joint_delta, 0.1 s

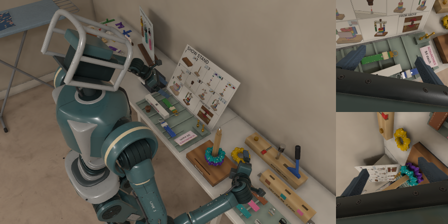R joints -6 34 23 102 -96 67 42, 465 -363 923, 68 56 -47, -44 -20 -88, 110. L joints 55 67 -71 123 -126 46 35, 472 192 949, 55 -40 -73, -49 -87 10, 110. Torso joints 429. Base. Camera -159 -713 1932, 40 56 -72, 81 -58 -1

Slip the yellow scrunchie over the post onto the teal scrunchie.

R548527447474490515374500 L486574515501494498563500 B500500500
